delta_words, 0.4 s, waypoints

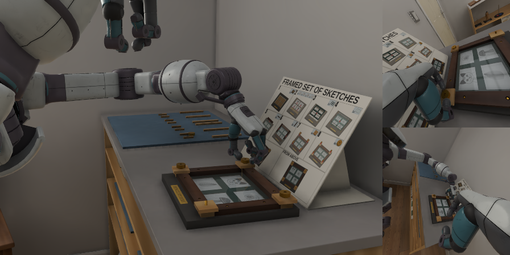R -96 44 681, 0 100 0, 38 0 93, 16, tips 24 32 133, 26 84 135, 8 55 93. L 161 383 1138, 0 100 0, -69 0 73, 16, tips 24 -32 133, 26 -84 135, 9 -54 93. Base. Camera 427, 0 24 97, 100 0 0

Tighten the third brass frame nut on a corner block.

R right 0 tipaway 0 open 1t500500500m500500500 L left 1 down 1 away 1 ccw 9 tipright 1 open 1t500500499i500500500m499500499 B500500500
